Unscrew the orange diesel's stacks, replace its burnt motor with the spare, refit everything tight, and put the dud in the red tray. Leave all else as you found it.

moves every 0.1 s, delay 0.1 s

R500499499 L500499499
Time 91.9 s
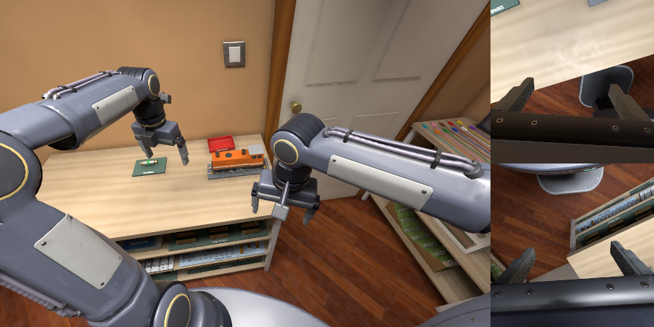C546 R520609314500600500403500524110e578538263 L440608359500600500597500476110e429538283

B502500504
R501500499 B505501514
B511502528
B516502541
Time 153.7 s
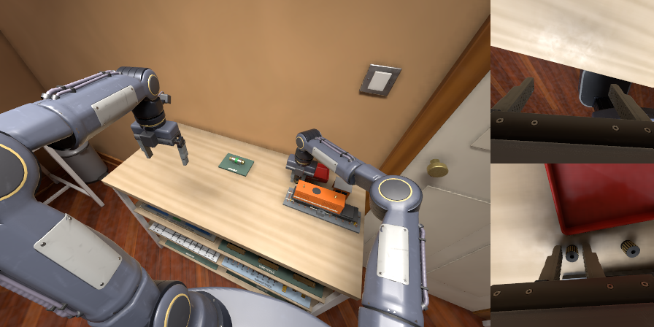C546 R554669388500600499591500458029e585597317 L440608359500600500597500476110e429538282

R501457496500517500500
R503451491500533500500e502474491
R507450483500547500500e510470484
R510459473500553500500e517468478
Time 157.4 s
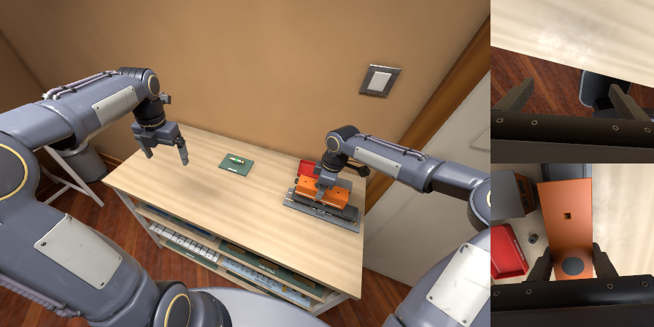C546 R565642358500600500458500409052e600565290 L440608359500600500597500476110e429538282

R498469497e498493493
R493481489
R488497479
R482515471
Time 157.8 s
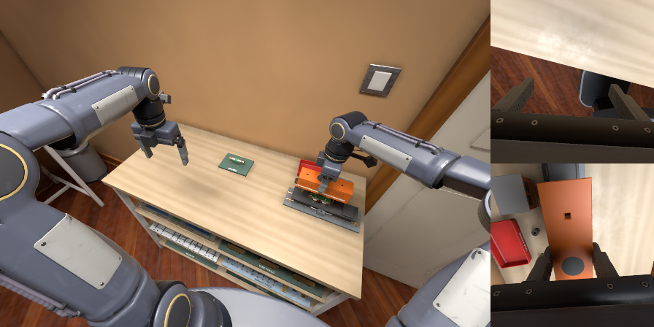C546 R562634354500600500458500409052e599561286 L440608359500600500597500476110e429538282

R478528466
R479537467
R481542470
R486544477
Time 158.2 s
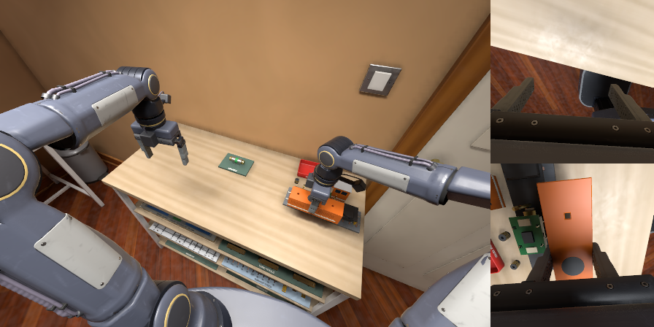C546 R554649341501600500458500409052e599560285 L440608359500600500597500476110e429538283

R491541485e503514514
R495533492
R499522497
R500512499
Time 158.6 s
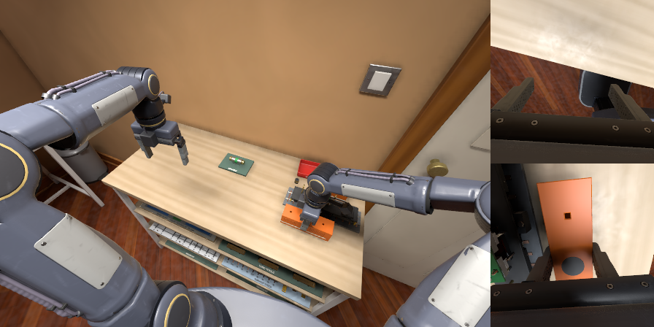C546 R551664337500600499458500409052e600565290 L440608359500600500597500476110e429538282

R500504500501500500515
hold
R500500499500500500500
hold
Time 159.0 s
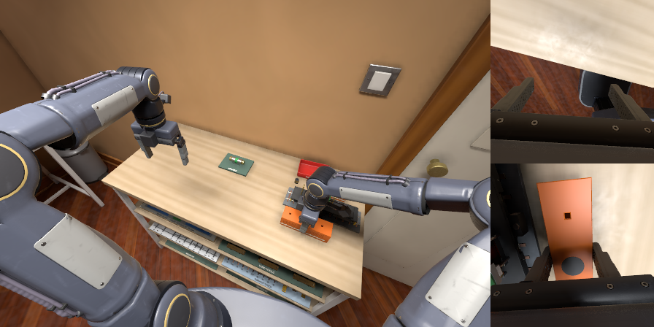C546 R551665337500600500458500409067e599566291 L440608359500600500597500476110e429538282

hold
hold
R500487499
R501473500500500500490
R505459503
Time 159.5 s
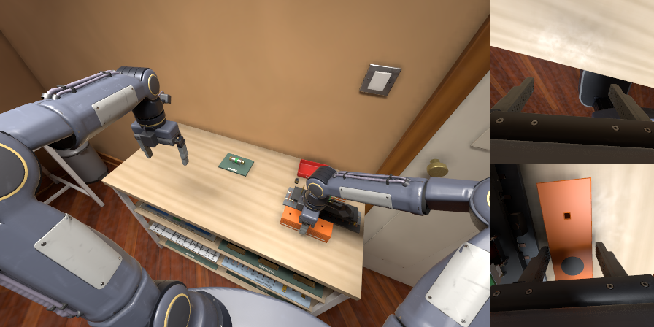C546 R551662337500600500458500409067e599563288 L440608359500600500597500476110e429538282

R510453508
R520458518
R530472527e508504498
R536486532e510513506
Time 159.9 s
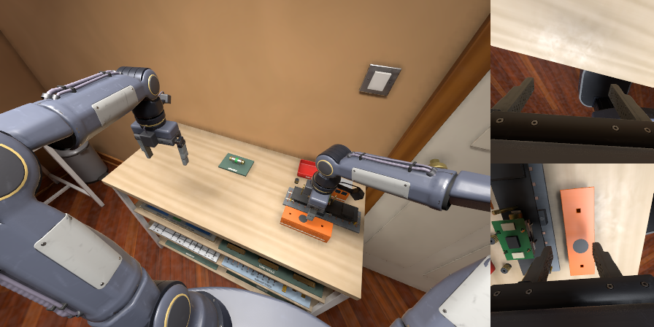C546 R557644343500600500458500409057e601560283 L440608359500600500597500476110e429538283

R534498530
R525504522
R517506514
R508504506
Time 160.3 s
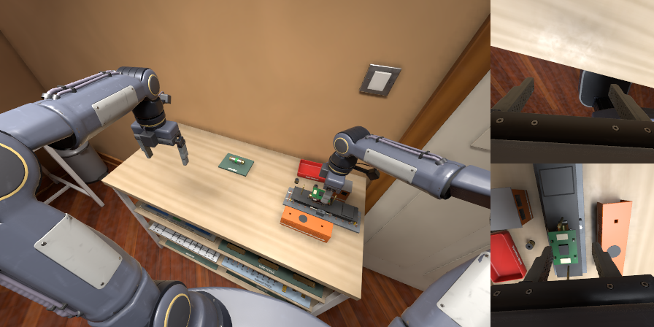C546 R569643354500600499458499409057e603565287 L440608359500600500597500476110e429538282

R503502502
hold
hold
R499508499
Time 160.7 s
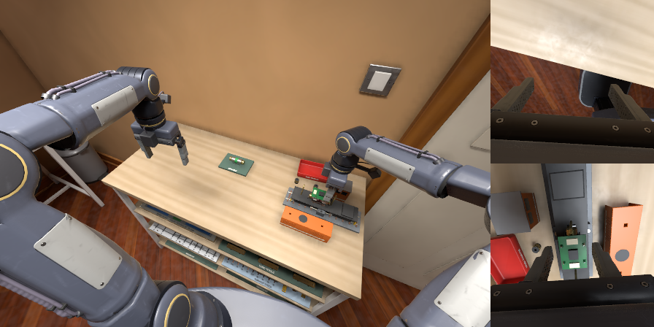C546 R571644356500600500458500409057e603565287 L440608359500600500597500476110e429538282

R499517499
R500520499
R500517499
R500510499
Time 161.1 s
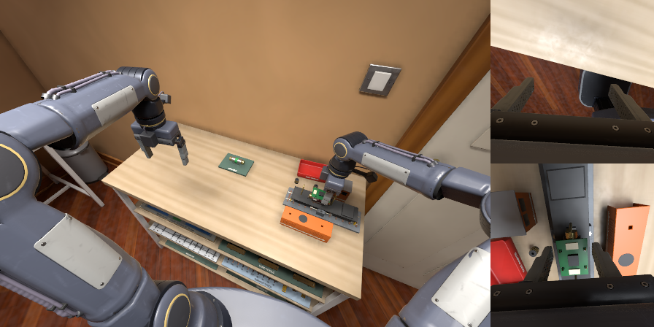C546 R571651356500600500458500409057e603568289 L440608359500600500597500476110e429538282

hold
hold
R500499499500500500480
hold
hold
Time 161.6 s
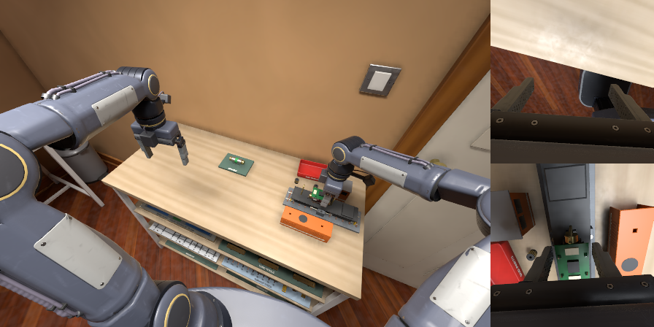C546 R571653356500600500458500409057e604568289 L440608359500600500597500476110e429538282

hold
hold
hold
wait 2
R500488499 L513503499500503500460
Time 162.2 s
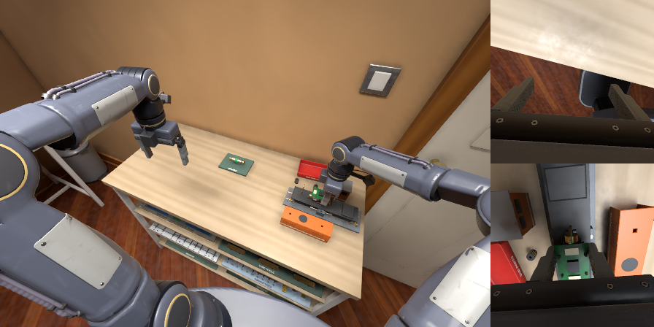C546 R571653356500600500458500409045e603568289 L440608359500600500597500476110e429538282

R500478499 L527507499500507500460
R500471498 L540510498501512500460
R500471495 L549513498501516500500
R503475483e504487481 L555515498500520500460
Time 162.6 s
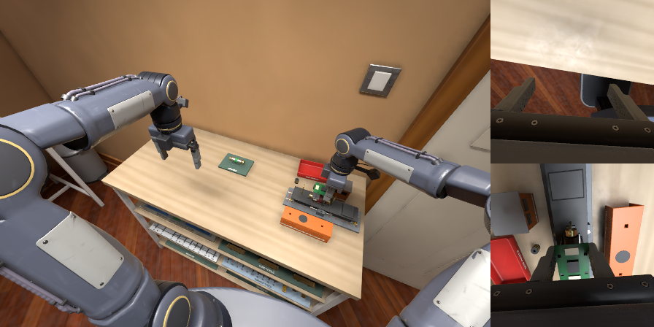C546 R571642355500600500458500409045e602564286 L455612359500600500592500461092e430538286

R507484468 L556515499500522500465
R511492456 L555514499500522500500
R511497450 L554514498500523500500
R511501448500500501500 L554514498500525499500
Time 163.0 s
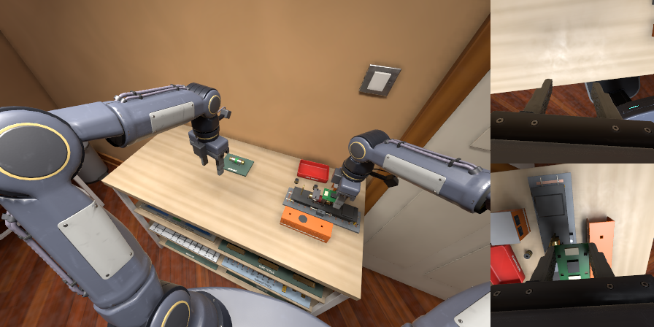C546 R575638338501600500458500409045e605556270 L478619359499600500574501433057e436540296

R512504447 L554514498500526499500
R512505447 L554514499501526499500
R511506448 L554515499501526500500
R510507452 L553515499500526500500
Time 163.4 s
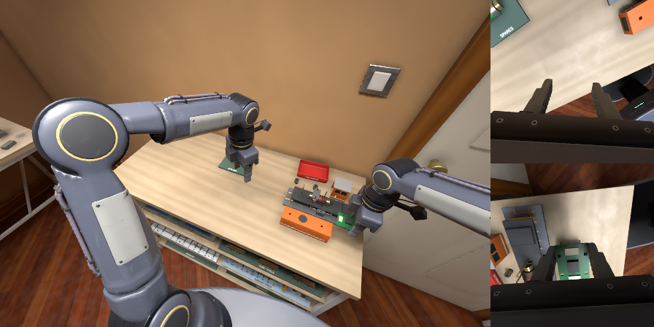C546 R580641317500600500458500409045e600546250 L501625359499600500544501410057e446544308

R510508456 L554516499500526500500
R507508468 L554515499500525499500
R504506479 L554515499500525499500
R502503490 L553515499500524499500
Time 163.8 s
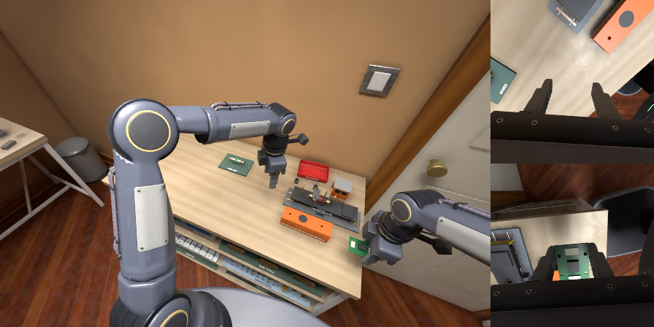C546 R583644303500600500458500409045e590540239 L524632359500600500508500400057e461551319

L554516498500524500500
L553515499501522500500
L554516499501521499500
L549515499501517499500
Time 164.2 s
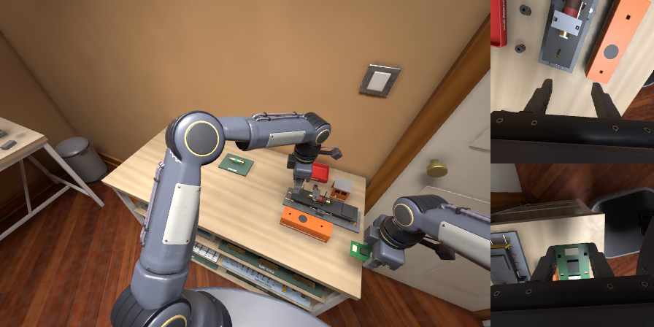C546 R583645302500600500458500409045e590540239 L547639359499600500475500403057e479562326

R499499499 L545515499500515499500
L533511499500511499500
L522508499500507499500
L510503500
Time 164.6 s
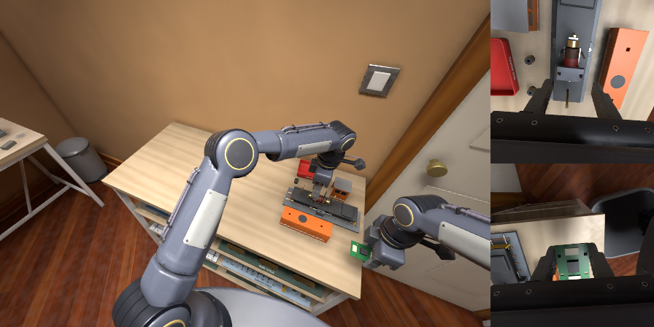C546 R583645302500600500458500409045e589540239 L563644359500600499458499409057e492571327

L502501500
L498499500501500500500
hold
L499499499
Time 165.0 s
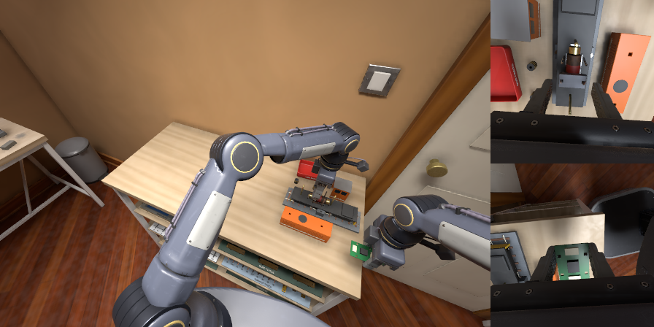C546 R583645302500600500458500409045e589540239 L563645359500600500458500409057e493572327

hold
L498499499
R498499499
L498499499
hold
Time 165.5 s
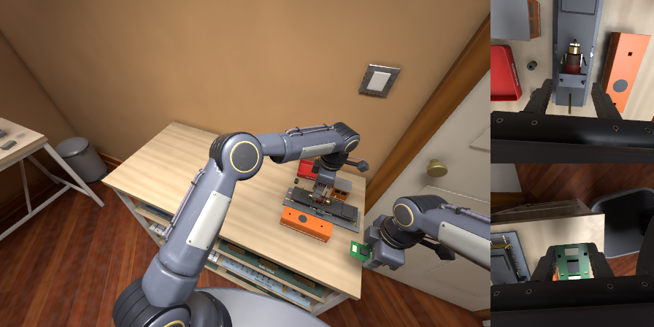C546 R583645302500600500458500409045e589540239 L563645359500600500458500409057e493572326

L499499499
hold
L499504499
L498513499
L498519500
L499519500
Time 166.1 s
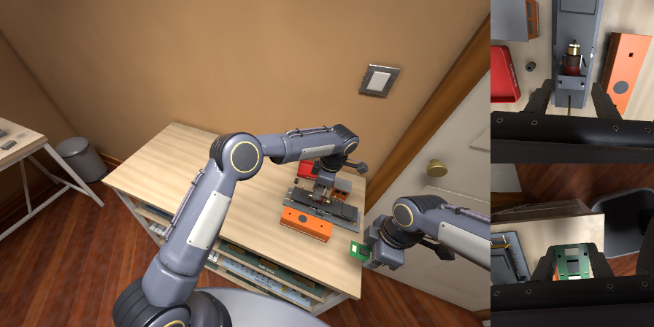C546 R583645302500600500458500409045e589540239 L563648359500600500458500409057e493573327

L499513500
L499505499
hold
L499499499
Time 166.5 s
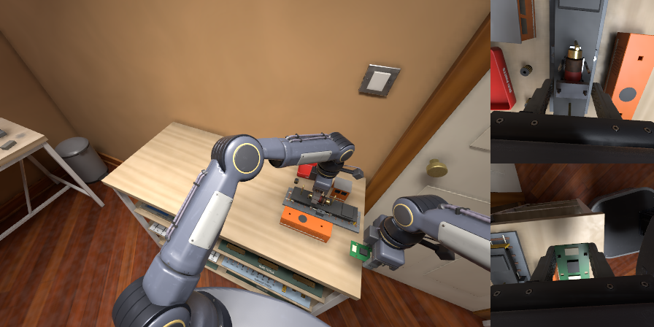C546 R583645302500600500458500409045e589540239 L563653359500600500458500409057e494574328

L499499500500500500480
hold
hold
hold
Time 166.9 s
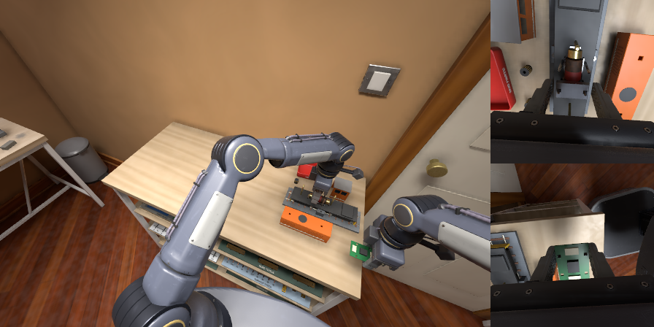C546 R583645302500600500458500409045e589540239 L563653359500600500458500409050e494574328

hold
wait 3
L499499499500500499490
L499497499
L498489499
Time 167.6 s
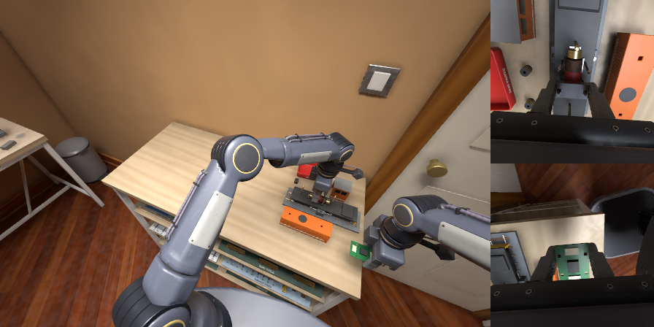C546 R583645302500600500458500409045e589540239 L563653359500600500458500409045e493574328

L499479499
L499472499e498495497
L496468501e496493497
L485475506e488491501
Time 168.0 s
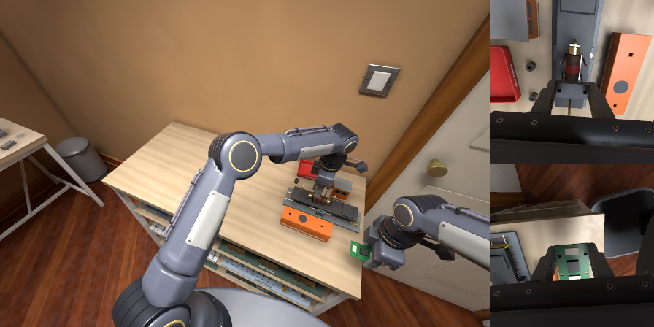C546 R583644302500600500458500409045e589540239 L563642359500600500458500409045e492571327

L473485512
R498499500 L462500517
L458511518
L459521518
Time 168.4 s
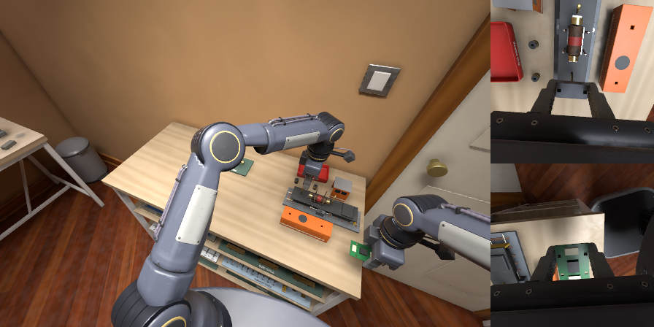C546 R583644302500600500458500409045e589540239 L549641365500600500458500409045e481567329

L463528516
L468537514500500501500
L474541511
L483541507
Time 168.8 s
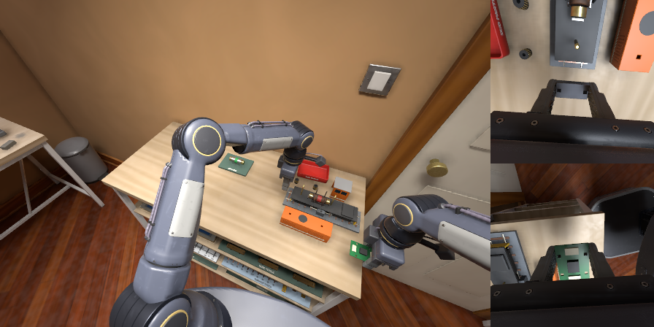C546 R583644302500600500458500409045e589540239 L536656372500600500458500409045e473570334

L490538504
L495530501
L498520500
L499510500
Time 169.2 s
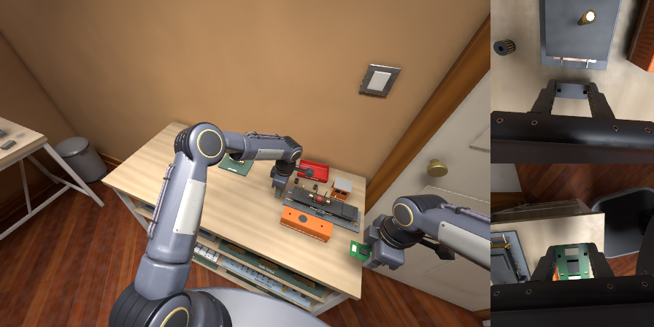C546 R583644302500600500458500409045e589540239 L533669373500600500458500409045e473575337

L499504499500500499512
L499500499
L499500499500500500500
hold
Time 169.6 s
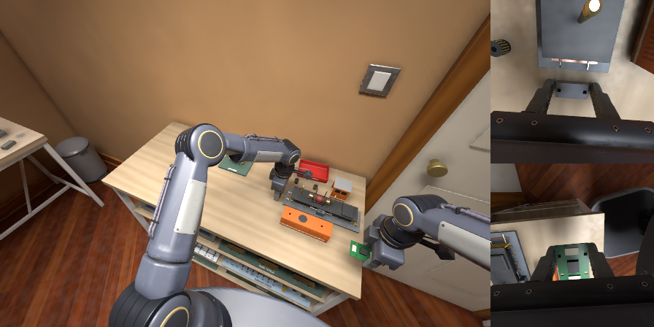C546 R583644302500600500458500409045e589540239 L533671373500600500458500409057e473575337

hold
hold
L500485499500500500480
L501470499
L504455497
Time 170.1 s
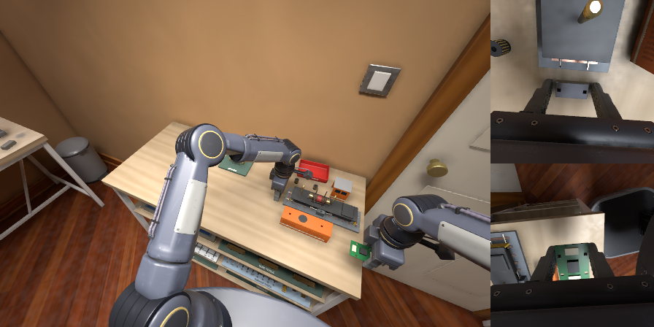C546 R583644302500600500458500409045e589540239 L533667373500600500458500409057e472573336

L509450494
L522451489
L533459484
L542470479
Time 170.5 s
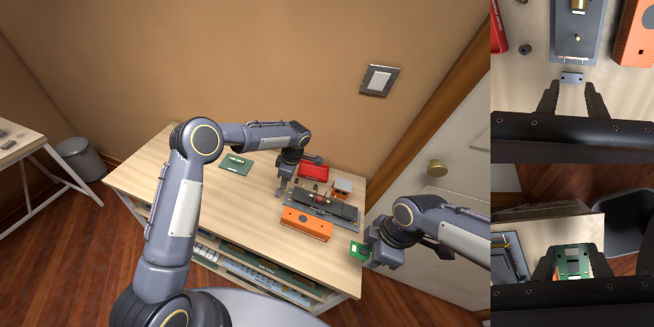C546 R583644302500600500458500409045e590540239 L540647370500600500458500409036e477566331

L546482477
L546494476e536513493
L544502478
L531508484
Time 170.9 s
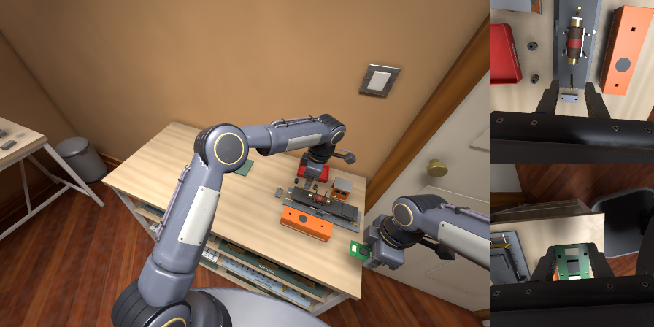C546 R583644302500600500458500409045e589540239 L559641361500600500458500409036e491570327

L520510489
L508506496
hold
hold
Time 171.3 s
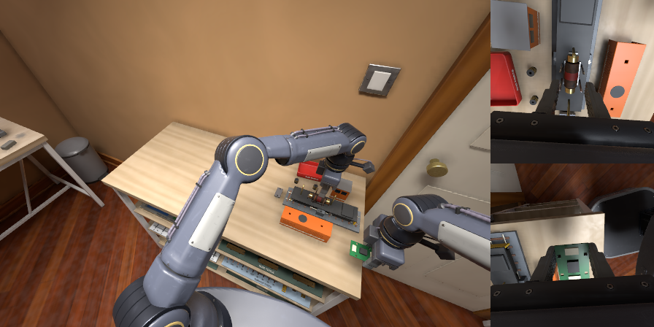C546 R583644302500600500458500409045e589540239 L567644357499600500458500409036e496573326

hold
hold
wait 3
L498507500
L498515500
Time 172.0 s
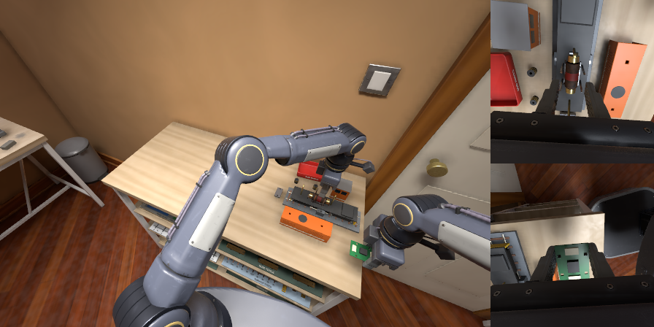C546 R583644302500600500458500409045e589540239 L567645357500600500458500409036e496573326

L498522499
L499524499
L499521499
L499514499
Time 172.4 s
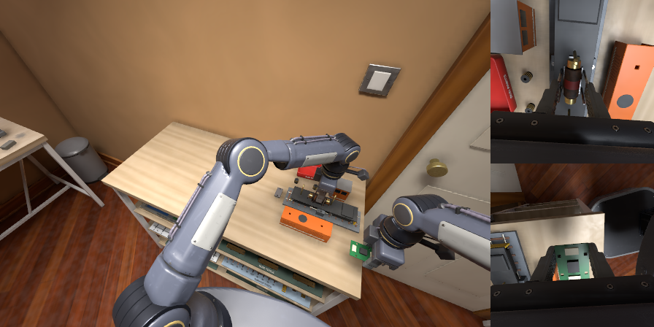C546 R583644302500600500458500409045e589540239 L566655357500600500458500409036e496577328

L499506499
hold
hold
L499499500500500499463
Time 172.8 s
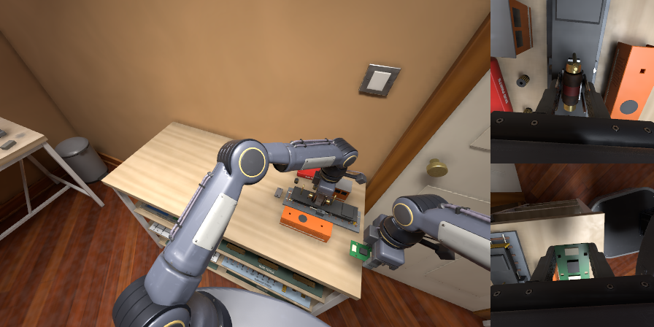C546 R583644302500600500458500409045e589540239 L566657357500600500458500409036e497577328

hold
hold
hold
hold
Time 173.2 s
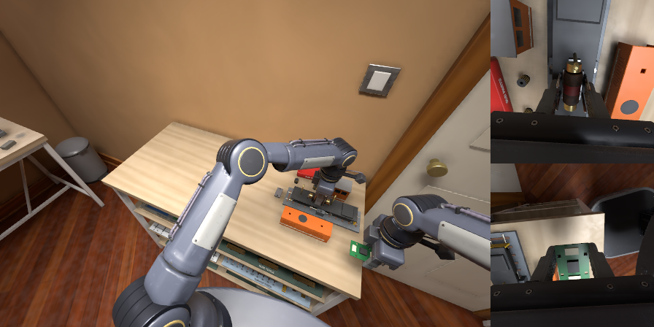C546 R583644302500600500458500409045e589540239 L566657357500600500458500409026e496577328

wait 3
L499497499
L499495499
L499492499
L499490499
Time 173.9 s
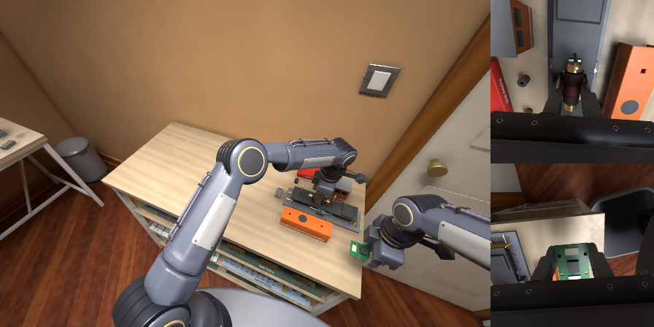C546 R583644302500600500458500409045e589540238 L566657357500600500458500409024e496577328

hold
hold
hold
hold
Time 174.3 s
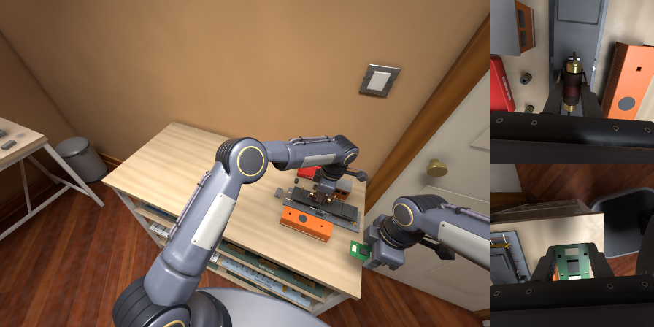C546 R583644302500600500458500409045e589540239 L566654357501600500458500409024e496576328

hold
L499499499
hold
hold
L499499499
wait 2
L499487499
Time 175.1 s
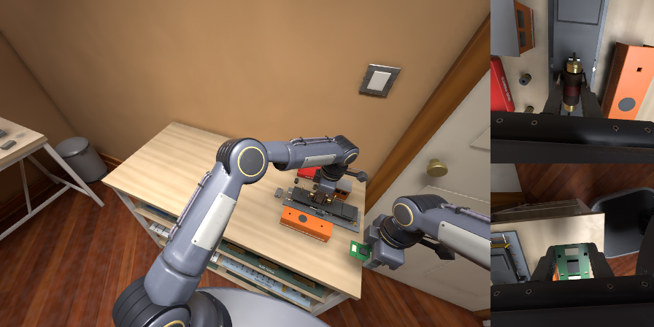C546 R583644302500600500458500409045e589540239 L567655357500600500458500409024e496576328

L499475499
L499464499
L496463500
L487465508
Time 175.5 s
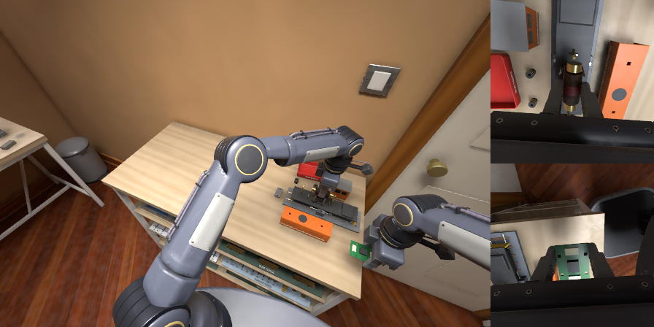C546 R583644302500600500458500409045e589540239 L566642357501600500458500409024e495572325

L475473515
L463488523
L455501527
L453513529
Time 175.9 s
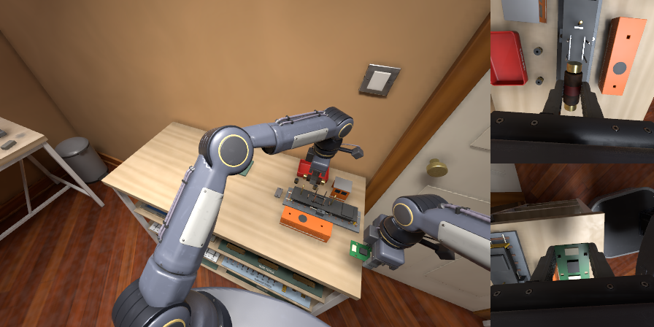C546 R583644302499600500458500409045e589540239 L552637366501600500458500409024e484567328

L455518528e469503515
L456523527
L456526527
L460529525
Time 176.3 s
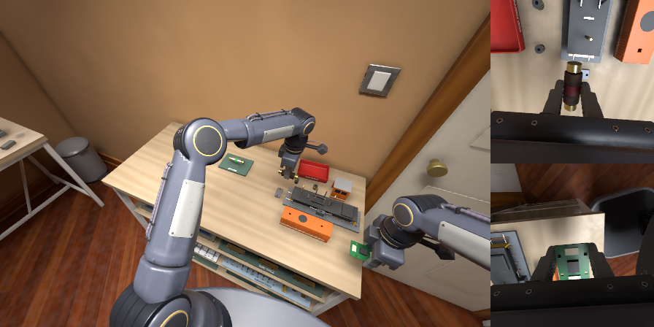C546 R583644302500600500458500409045e589540239 L534646378501600500458500409024e472569334

L462532524
L468537519
L475538514
R500499499 L487531507
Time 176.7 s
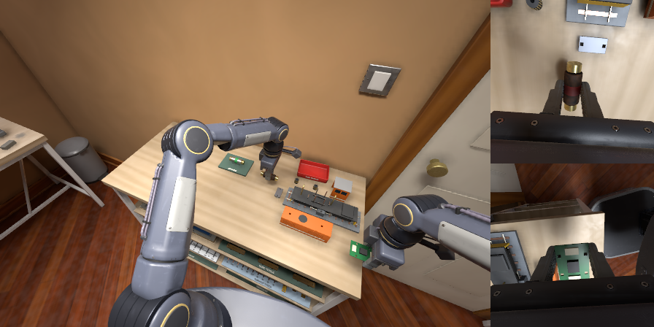C546 R583644302500600500458500409045e589540239 L521661386501600500458500409024e465575338

L495523502
L500512500
L500505499501500500513
hold
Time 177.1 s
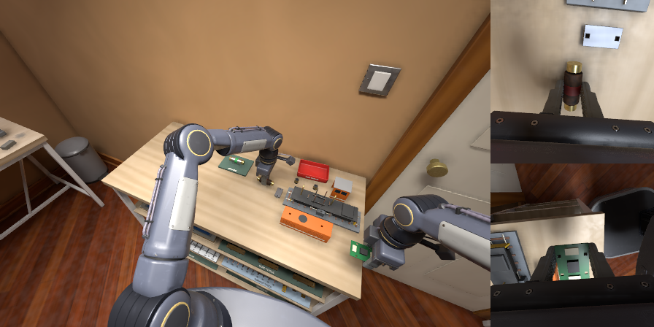C546 R583644302500600500458500409045e589540239 L520668387500600500458500409024e465578340

L499499499500500500500
hold
hold
hold
L499488499
